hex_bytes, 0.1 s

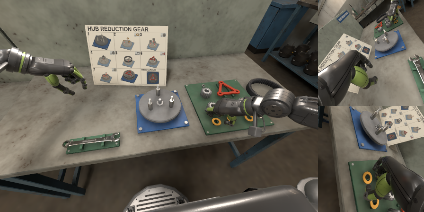R 255 466 310, 9 99 13, -82 0 57, 30, tips 16 15 107, 16 78 108, 6 43 74, -10 40 66, -22 39 60. L -293 316 343, 15 98 9, -86 17 -49, 17, tips 15 -24 124, 15 -69 125, 6 -44 75, -10 -40 66, -22 -39 60. Base. Head -9 50. Camera 488, 0 77 64, 100 0 0

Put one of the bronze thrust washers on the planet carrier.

8057F7841800800800AEF800800800800800800800800800800800800800800800800800800800800800D17800800800800800800800800800800800800800800800800800800800800
